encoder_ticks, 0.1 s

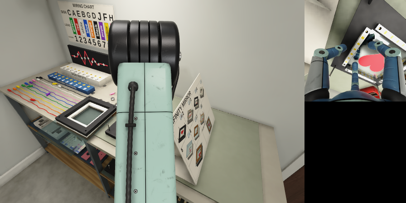R joints 1 31 94 -7 49 -54, 504 -31 900, -4 -9 -100, 53 84 -10, 63, tips 0 -33 146, 39 21 146, -37 21 147. Torso joints 255. Base. Camera 9 0 1445, 79 -7 -61, -6 -100 3
2059,2398,3117,1972,2602,1431,63,0,-33,146,39,21,146,-37,21,147,255,0,0,2048

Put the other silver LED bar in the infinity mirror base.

2041,2358,3125,1977,2618,1318,59,0,-33,146,33,19,147,-32,18,147,255,0,0,2048
